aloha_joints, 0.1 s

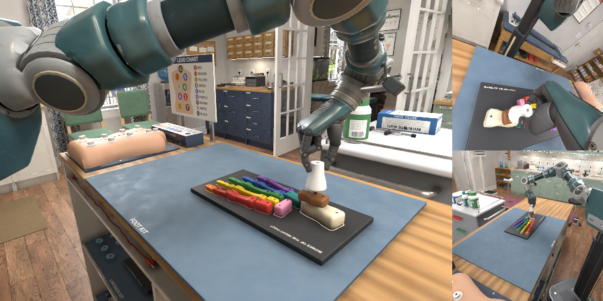R joints 32 112 -63 80 142 -93 -138, 216 -569 146, 1 0 -100, -16 99 0, 13, tips 15 27 124, 15 65 125, 7 45 62, -10 42 56, -22 42 51. Torso joints 722. Base. Camera -339 -373 362, 95 0 -30, -1 -100 -4
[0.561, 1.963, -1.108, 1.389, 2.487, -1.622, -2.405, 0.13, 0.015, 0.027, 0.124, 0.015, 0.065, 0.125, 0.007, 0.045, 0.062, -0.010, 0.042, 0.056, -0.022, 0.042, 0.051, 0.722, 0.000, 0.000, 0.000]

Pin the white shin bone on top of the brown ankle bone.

[0.562, 1.957, -1.118, 1.387, 2.485, -1.614, -2.410, 0.00, 0.016, 0.039, 0.121, 0.017, 0.052, 0.122, 0.007, 0.045, 0.062, -0.010, 0.042, 0.056, -0.022, 0.042, 0.051, 0.722, 0.000, 0.000, 0.000]
